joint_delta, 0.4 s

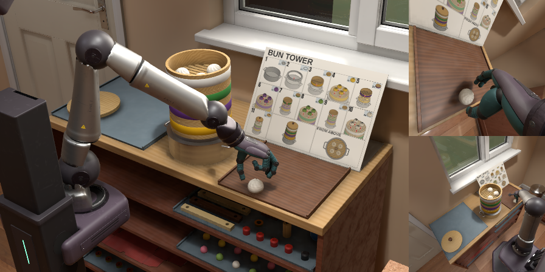R joints 38 15 -13 110 8 18 -13, 381 -373 64, -6 -6 -100, 70 -71 0, 60, tips 15 9 125, 24 84 125, 7 84 125, -10 40 66, -21 39 59. Torso joints 500. Base. Camera -808 -1115 1045, 68 52 -52, 59 -81 -5

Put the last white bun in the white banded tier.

R522536525518522445480488t500506500i500493500m500493500r500500499l501500500 B500500500
